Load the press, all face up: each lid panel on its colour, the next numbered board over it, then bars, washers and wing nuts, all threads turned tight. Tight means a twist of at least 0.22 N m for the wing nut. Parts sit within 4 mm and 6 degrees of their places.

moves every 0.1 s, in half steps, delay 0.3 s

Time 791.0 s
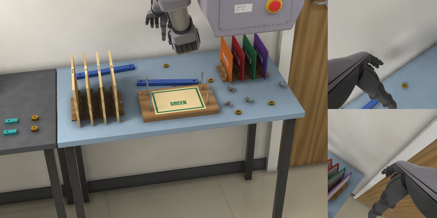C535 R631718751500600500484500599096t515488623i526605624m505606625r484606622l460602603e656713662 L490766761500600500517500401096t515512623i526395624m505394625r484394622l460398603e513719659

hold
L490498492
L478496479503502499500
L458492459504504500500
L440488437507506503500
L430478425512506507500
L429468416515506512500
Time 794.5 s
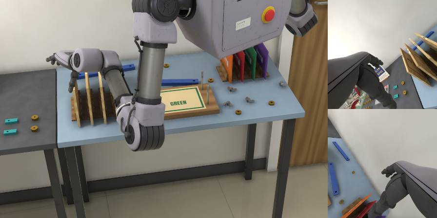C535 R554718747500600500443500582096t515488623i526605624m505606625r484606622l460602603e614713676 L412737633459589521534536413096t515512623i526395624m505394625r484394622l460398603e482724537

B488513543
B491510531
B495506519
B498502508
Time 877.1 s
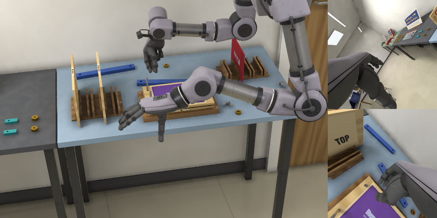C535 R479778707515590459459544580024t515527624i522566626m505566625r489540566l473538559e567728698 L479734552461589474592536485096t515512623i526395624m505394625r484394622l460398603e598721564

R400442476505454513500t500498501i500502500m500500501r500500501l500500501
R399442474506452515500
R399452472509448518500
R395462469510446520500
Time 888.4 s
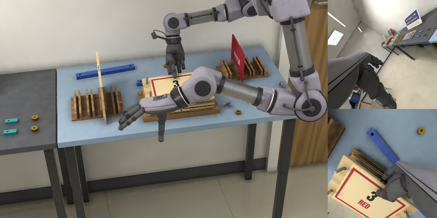C535 R503790708515550415491586550011t516533625i522560625m505559625r488542556l473539551e579721731 L479734552461589474592536485096t515512623i526395624m505394625r484394622l460398603e598721564

R497502514520500502500t500498501i500502501m500501501l500500502
R496496516515500502500i500503500r500500502
R497490518514500503500i500501500r500500501
R498488515510500501500t500499500
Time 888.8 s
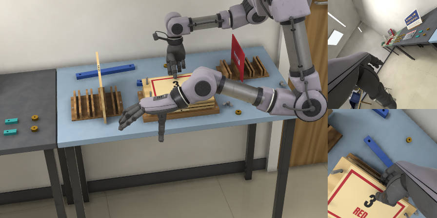C535 R503791710512568428488573567024t515528624i522567625m505566625r489540564l473538558e582724721 L479734552461589474592536485096t515512623i526395624m505394625r484394622l460398603e598721564

R499488510507500500500
R499492505
hold
hold
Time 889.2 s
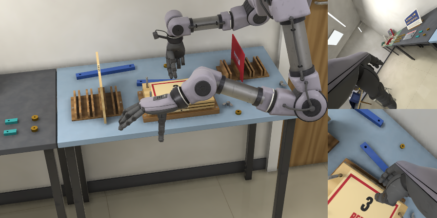C535 R502790714511575435487566574030t515524625i522570625m505569626r489540566l473538559e582724720 L479734552461589474592536485096t515512623i526395624m505394625r484394622l460398603e598721564

Rl500500501
hold
R502492503500496500500
R505484509498488501500t500503500i500498500m500498500
R517480513496466500500t500506500i499494500m500494500
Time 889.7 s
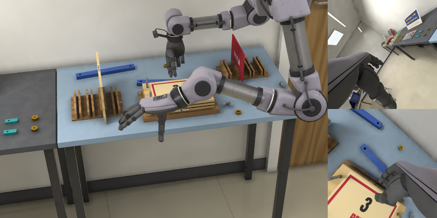C535 R502789715510577437487564575030t515524625i522569626m505569626r489540566l473538559e583724720 L479734552461589474592536485096t515512623i526395624m505394625r484394622l460398603e598721564

R530480515496444500500
R539480514494428501500t500505499i500497499m500498499l500500499
R545482513492418502500t501511497i500495498m500495498r500500498l500500498
R547484512492414502500t500500499i500499500m500499500r500500501l500499500
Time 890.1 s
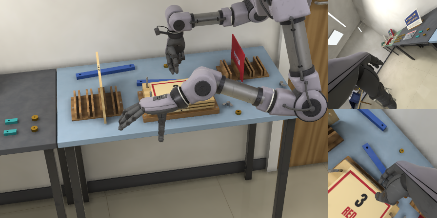C535 R505785717522575438474566571023t515528625i522566626m505565626r489540566l473538560e584723724 L479734552461589475592536485096t515512623i526395624m505394625r484394622l460398603e598721564

R548486511489412502500t500503499i500497500m500497500r500500499l500500499
R548486511489414502500t500506499i500496500m500496499r500500497l500500498
R549484512488414503500t501508498i500495499r500500497
R551486511488416503500t499495502i500503501m500503501r500500502l500500502
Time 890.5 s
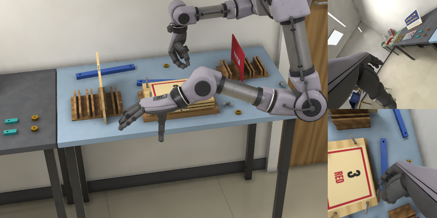C535 R515782720550574454441567544011t516535623i522561624m505561624r489540565l473538559e587719732 L479734552461589475592536485096t515512623i526395624m505394625r484394622l460398603e598721564

R551486511487414501500
R549484512485416502500t499492502l500500502
R550484514482414501500
R551484516482416501500
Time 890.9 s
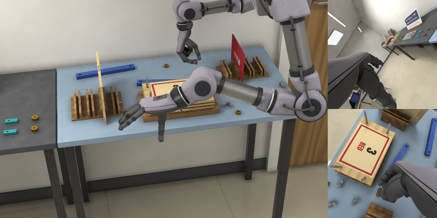C535 R528778724569572493427567487009t515536623i522560625m505560625r489540564l473538558e592715738 L479734552461589475592536485096t515512623i526395624m505394625r484394622l460398603e598721564

R550484514482418501500
R550484517481416500500
R548486518480416498500
R546486519480418498500
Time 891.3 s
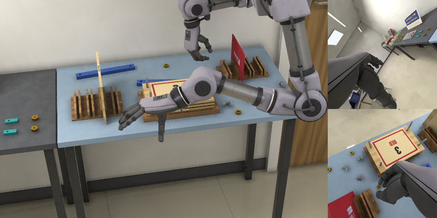C535 R539775729561575526452561438017t515531624i522563626m505563625r489540566l473538559e597710742 L479734552461589475592536485096t515512623i526395624m505394625r484394622l460398603e598721564

R545484517477418497500
R545482520476418495500
R544482523475418494500
R541482522474418492500
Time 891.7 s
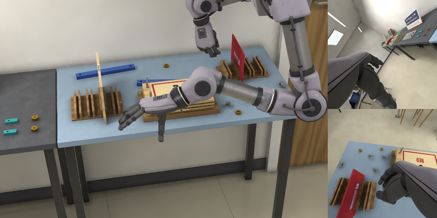C535 R549772733537580547501550413017t515531624i522563626m505563625r489540566l473538559e603705746 L479734552461589475592536485096t515512623i526395624m505394625r484394622l460398603e598721564

R539482523474420492500
R538484524472420491500
R537486527470420488500
R533492527470420488500
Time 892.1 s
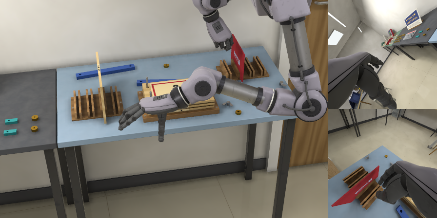C535 R557768738511588545556532424017t515531624i522563626m505563625r489540566l473538559e608696752 L479734552461589475592536485096t515512623i526395624m505394625r484394622l460398603e598721564

R531496528468422489500
R529498529466424486500
R527500530467428484500
R521502523475444489500
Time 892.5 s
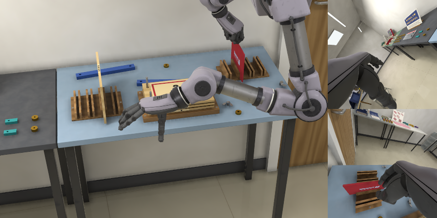C535 R564766743496597525593513466017t515531624i522563626m505563625r489540566l473538559e609685761 L479734552461589475592536485096t515512623i526395624m505394625r484394622l460398603e598721564

R515502514484462493500
R507502508492480495500
hold
R500500500500500500500
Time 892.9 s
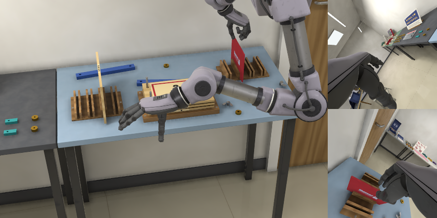C535 R570766747498600502599502511017t515531624i522563626m505563625r489540566l473538559e607675768 L479734552461589475592536485096t515512623i526395624m505394625r484394622l460398603e598721564

hold
hold
R501508502
R502520503
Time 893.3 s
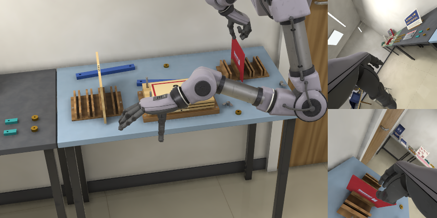C535 R570766748500600500599500517017t515531624i522563626m505563625r489540566l473538559e608675768 L479734552461589474592536485096t515512623i526395624m505394625r484394622l460398603e598721564

R503532501
R502540499t500502500i500497500m500498500
R502540499t500505500i499494500m500495500
R502532499502500499500m500495500
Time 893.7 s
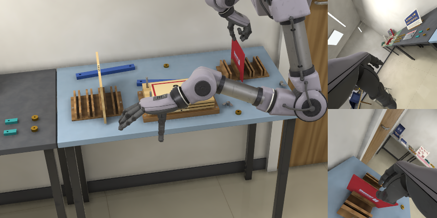C535 R571769748500600500599500517017t515531624i522563626m505563625r489540566l473538559e610678765 L479734552461589474592536485096t515512623i526395624m505394625r484394622l460398603e598721564

R500520500t500504500i499494500m500494500
R500510500t500504500i499494500m500494500
R499504503t500504500i499494499m500494499
Rt500504500m500495499
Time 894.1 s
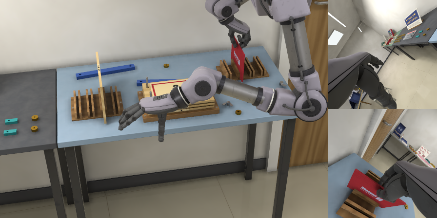C535 R571777748500600500599500516008t515535624i521557626m505559626r489540566l473538559e615690752 L479734552461589474592536485096t515512623i526395624m505394625r484394622l460398603e598721564

Rt501508497i500495498m500497498r500500499l500500499
Rt502518493i499491496m500494496r500500497l500500497
Rt503525489i499488495m500491495
Rt503523490i499487495m500490495r500500497
